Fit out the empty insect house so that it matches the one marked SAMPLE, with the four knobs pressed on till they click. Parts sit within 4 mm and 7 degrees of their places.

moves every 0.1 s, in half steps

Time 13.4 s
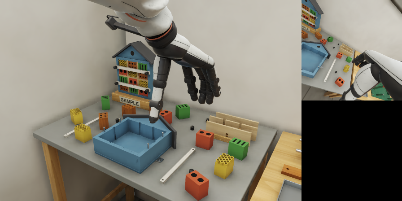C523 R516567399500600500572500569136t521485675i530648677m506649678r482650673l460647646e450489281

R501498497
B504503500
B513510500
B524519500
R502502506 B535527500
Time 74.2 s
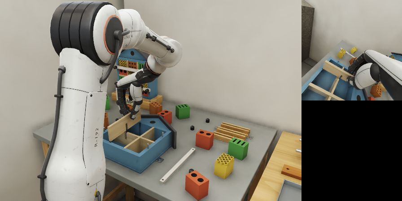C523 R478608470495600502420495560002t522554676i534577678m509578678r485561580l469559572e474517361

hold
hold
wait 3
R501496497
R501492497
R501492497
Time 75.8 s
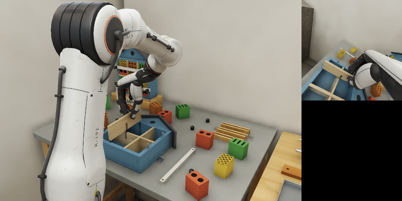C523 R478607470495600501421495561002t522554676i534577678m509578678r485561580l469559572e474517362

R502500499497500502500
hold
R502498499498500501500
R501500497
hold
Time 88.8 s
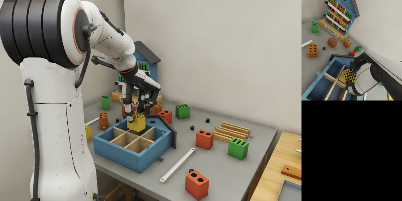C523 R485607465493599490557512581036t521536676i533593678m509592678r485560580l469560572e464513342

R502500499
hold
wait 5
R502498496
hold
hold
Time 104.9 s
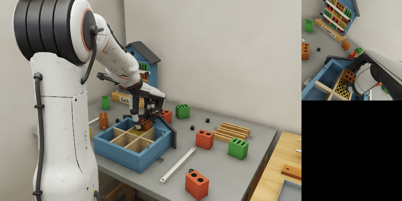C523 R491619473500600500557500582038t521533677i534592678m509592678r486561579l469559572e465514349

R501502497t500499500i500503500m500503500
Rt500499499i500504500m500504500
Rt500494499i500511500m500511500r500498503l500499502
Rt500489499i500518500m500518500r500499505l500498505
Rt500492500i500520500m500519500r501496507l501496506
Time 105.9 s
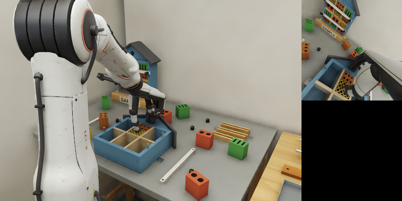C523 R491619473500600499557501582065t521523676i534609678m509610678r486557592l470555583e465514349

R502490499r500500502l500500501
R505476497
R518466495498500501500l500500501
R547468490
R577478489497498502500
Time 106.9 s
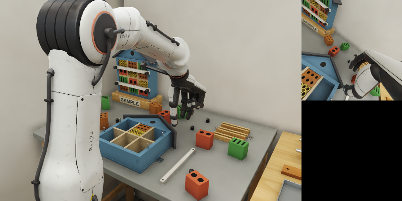C523 R526612468494600494555508583065t521523676i534609678m509609678r486557594l470555585e472515353

R613508482496498501500
R601514482496500501500
R579522485
R545528491499500498500
R517528496
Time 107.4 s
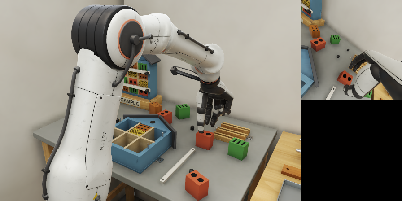C523 R549617464492599490554513583065t521523676i534609678m509609678r486557594l470555585e482519361

R503518498
R499506498
hold
R499500498
hold
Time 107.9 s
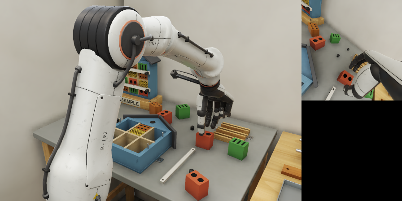C523 R550620465493599490554512583065t521523676i534609678m509609678r486557594l470555585e482519362

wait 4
R498496497
hold
hold
hold
R498510497t500504500i500496500m500496500
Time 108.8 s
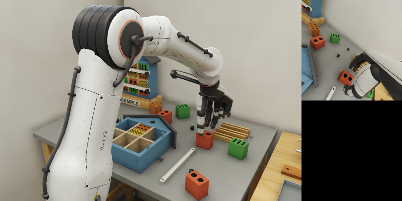C523 R550619464493599490554512583065t521523676i534609678m509609678r486557594l470555585e482519362

R496520498t500505500
R496528498501502502500i500496500m500496500
R499528498t500504500i500496500m500496500
R498524497t500503500i500496500m500496500
R499516498t500504500i500496500m500496500
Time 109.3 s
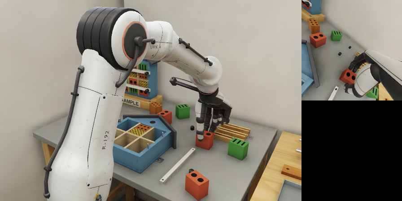C523 R549627464492599490555512583052t521529676i533603678m509603677r486557594l470555585e483520363

Rt500504500i500496500m500496500
Rt500504500i500496500m500496500
Rt500504500i500496500m500496500
Rt500504500i500496500m500496500
Rt500504500i500496500m500496500
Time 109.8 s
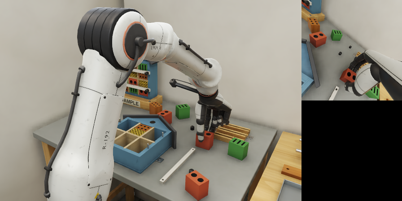C523 R549628465493599490555512583041t521535677i534597678m509597678r486557594l470555585e484520364

Rt500504500i500501500m500501500
Rt500501500i500501500m500501500
Rt500506498i500497499m500497499r500500498l500501499
Rt501511497i499494499m500494498r500500496l501501496
R501498497t501514497i499493499m500493498r500500496
Ri499493499r500500496l501501496
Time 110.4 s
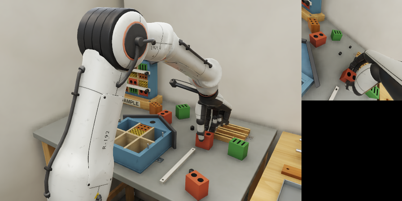C523 R549628465493599490555512583036t522538676i533596678m509596677r486557590l470556581e484520364

Rm499493498r500500496l501501496
Ri499493498r500500496
Rt501513497r500501496l500501497
Rr500501496l500501497
R499494498
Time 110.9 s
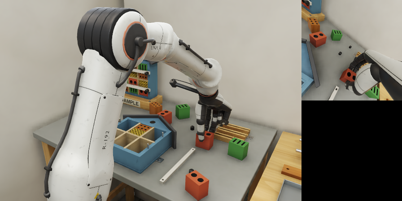C523 R549628464493599490555512583036t521538676i533595678m508595677r486558584l470558576e484520364

R499480498r499501496l500501497
R499460498
R495434496
R487416492r500502498l500501499
R467406484
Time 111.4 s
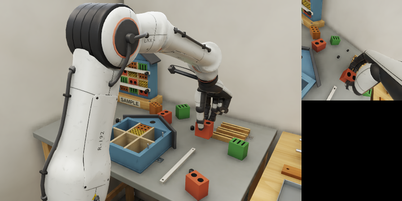C523 R547613463493599491555512583036t521538676i533595678m508595677r486560580l469559573e480518359

R446410474
R423434465
R407458459
R397480454498502501500
R393492452
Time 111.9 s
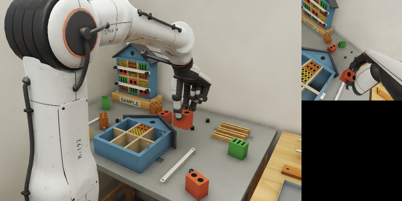C523 R524600454494599492556510582036t521538676i533595678m508595677r486560580l469560573e466513342

R394500451
R393500449
R394502451497500502500
R397504454
R407510459
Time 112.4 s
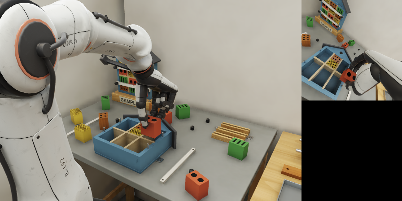C523 R495601441494599492557510582036t521538676i533595678m508595677r486560580l469560573e459515320

R422518463498502504500
R447526475
R474530486
R491522494
R497510499t500513497r499501499
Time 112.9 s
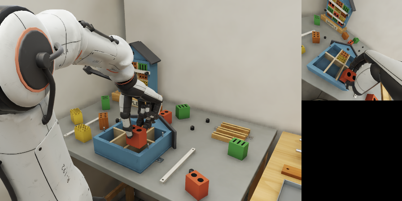C523 R486607437493599491557511581036t521538676i533595678m508595677r486560580l469560573e460516313

R500502500
hold
hold
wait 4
R502500499
hold
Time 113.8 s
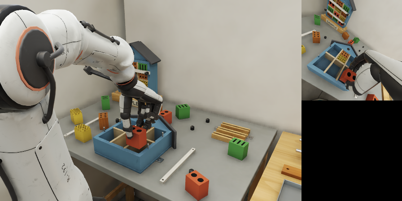C523 R486607437493599491557512581036t521538676i533595678m508595677r485561579l469560573e460516314

hold
R502498499
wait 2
R500502500
R500506500502500499500
R499508498
R499506498
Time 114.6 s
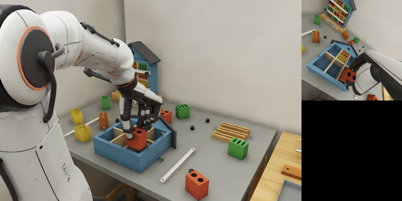C523 R486609437493599491557511581036t521538676i533595678m508595677r485561579l469560573e460516314

R500504500
R500506500
R500508500
R502508499
R501508497
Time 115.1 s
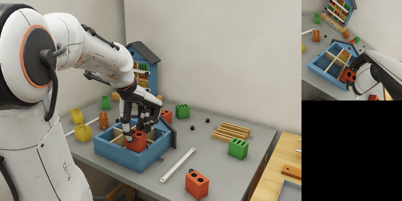C523 R485611437493599491557511581036t521538676i533595678m508595677r485561579l469560573e460516315

R501510497
R501510497
R501508497
R499508496
R498508497
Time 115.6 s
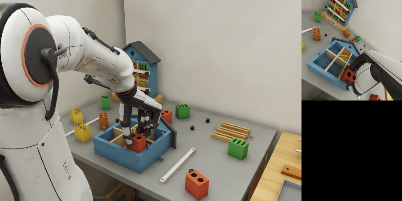C523 R485614437493599491557511581036t521538676i533595678m508595677r485561579l469560573e460516316

R499508498
R502510499
R501510497
R501508497
R502508499
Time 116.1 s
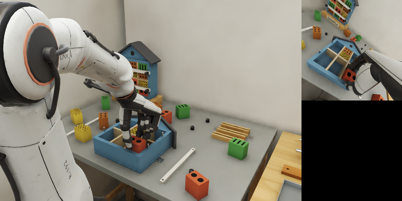C523 R485617437493599491557511581036t521538676i533595678m508595677r485561579l469560573e460515316

R502510499
R500510500
R500508500
R502508499
hold
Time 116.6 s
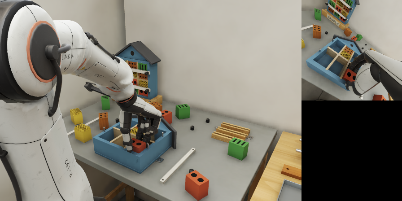C523 R485620437493599491557511581036t521538676i533595678m508595677r485561579l469560573e461515318

hold
R502498499
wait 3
Rt500511498i500494499m500494498
R501502497t500504499i500498499m500498499
Rt500499500i500501500m500501500
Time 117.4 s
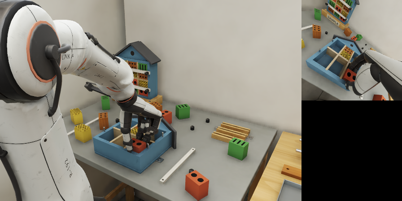C523 R485620437493599491557511581036t521538676i533595678m509595677r485561579l469560573e461515318

R501504497t500499500m500501500
Rt500498500i500501500m500501500
Rt500497500i500502500m500502500
Rt500494500i500504500m500504500r501500501l500500501
Rt500486501i500510500m500510500r501499502l499500504
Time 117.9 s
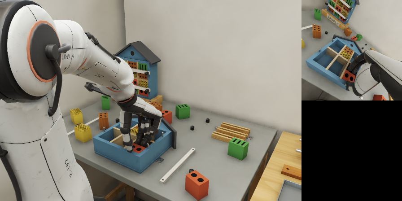C523 R485620437493599491557511581041t521536676i533599678m509599678r485561580l469560573e461515318

Rt501484501i500510500m500510500r501497509l500497507
Rt501491500r500498506l502495506
Rt500498500r500496506l502497505
Rt500501500r500498505l502498504
Rl501500502
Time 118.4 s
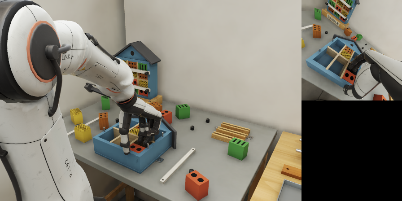C523 R485620437493599491557511581064t521523677i533609678m509609678r486556589l470555581e461515318

Rl500500503
R502496499r499501502
R498484501r499501502
R495470503r500501502
R475466517502500499500
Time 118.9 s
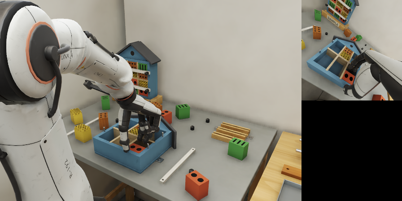C523 R484617437493599491557511581064t521523677i533609678m509609678r486557593l469555584e461515317

R450468536r500500501
R426478552503502498500
R413486564503502498500
R406494568503502498500
R406496568504502499500
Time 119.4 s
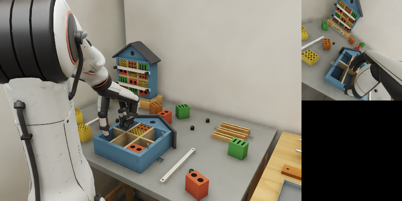C523 R465612452496600494559507580064t521523677i533609678m509609678r486557594l469555584e464513329

R406498568504502499500
R404500569506502498500
R406506568506500498500
R409508566504500499500
R418512560504502499500
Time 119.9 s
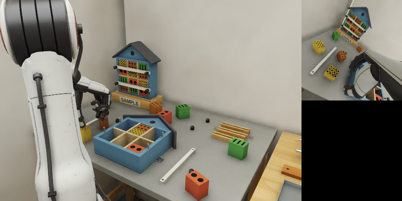C523 R442612470499600497561502579064t521523677i533609678m509609678r486557594l469555584e457515352

R430516550
R455522533506500501500
R481526515
R495520503
R502510499
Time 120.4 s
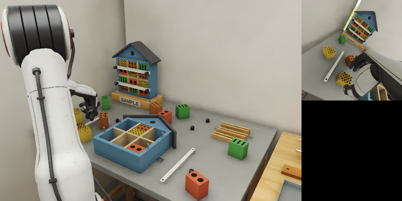C523 R428619481500600500562500579064t521523677i533609678m509609678r486557594l469555584e451518363

hold
R502500499
R502498499500500500500
hold
hold
R502510499t500502500i500499500m500498500
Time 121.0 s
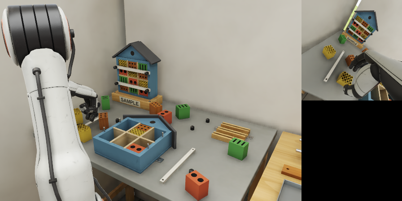C523 R428619481500600500562500579064t521523677i533609678m509609678r486557594l469555584e451518363

R502520499t500505500i500496500m500495500
R502530499t500505500
R502530499t500505500i500496500m500495500
R501524497t500504500i500496500m500495500
R502514496t500504500i500496500m500495500
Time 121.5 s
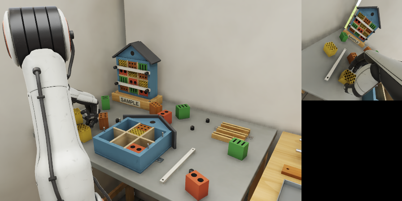C523 R428626481500600500562500579052t522530677i533604678m509602678r486557594l469555584e450519365

Rt500504500i500496500m500495500
R502500499t500504500i500496500m500495500
Rt500504500i500496500m500495500
Rt500504500i500496500m500495500
Rt500504500i500496500m500495500
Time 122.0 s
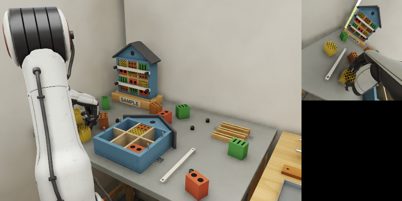C523 R428627481500600500562500579040t522535677i533597678m509595678r486557594l469555584e450519366

Rt499500500i500496500m501500500
Ri500496501
Rt500502499i500501500m500499499
Rt501509498i500499499m500495499r500500499l501500499
Rt501514497i499496498m499493498r500500496l501501496
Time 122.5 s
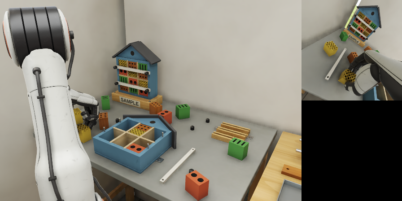C523 R428627481500600500562500579038t521535677i533595678m509594678r486557594l469555584e450519366

Rt501516496i499493498m499492497
Rt501515497r500500496l501501496
Rm500492497r500500496l501501497
Rr500500496l501501497
Rr500501496l500501497
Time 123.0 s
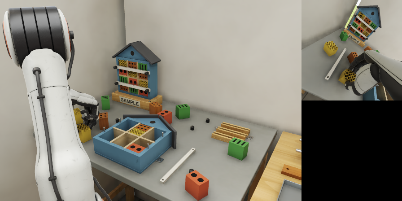C523 R428627481500600500562500579035t522537676i533594678m509593678r486557587l470557578e450519366

R502496499r500501496l500501497
R502480499
R502460499r500501496l500501497
R505434497
R513414491
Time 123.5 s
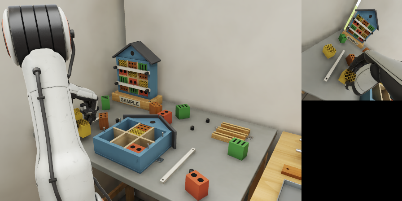C523 R429619480500600501562500579035t522537676i533594678m509593678r486558581l469559574e452518363

R534406479r499502498l500501499
R557414466
R581438455498498501500
R597462447
R603484442499498498500
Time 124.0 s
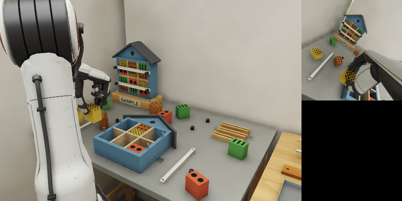C523 R446600471499600500561500579035t522537676i533594678m509593678r486560580l469560573e461513345

R602494443499498498500
R603498442499498498500
R605498441500498500500
R602500441500498500500
R601502442501498497500
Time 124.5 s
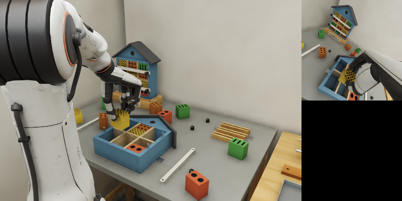C523 R471600456498600501559501581035t522537676i533594678m509593678r486560580l469560573e464514324

R594508446
R579516456
R551524473499500498500
R526528485
R510522493
